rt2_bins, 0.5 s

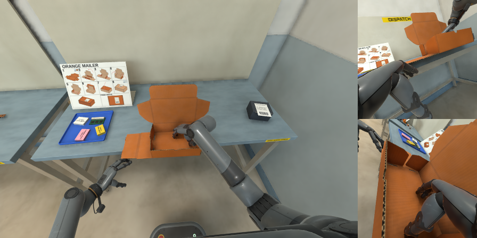R 545 -56 867, 2 1 -100, 64 77 2, 85, tips 16 -6 123, 28 96 125, 6 95 124, -17 97 121. L 410 256 786, 38 -53 -76, -83 18 -53, 96, tips 17 13 122, 29 -105 124, 6 -107 125, -18 -107 121. Base. Camera 125 -5 1495, 68 -5 -73, -7 -100 0

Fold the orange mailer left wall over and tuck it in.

0 128 128 128 128 128 128 37 128 128 128 128 128 128 128 128 128 128 128 128 139 131 175 146 124 129 0 128 128 128 128 128 128 128 128 128 128 128 128 128 128 128
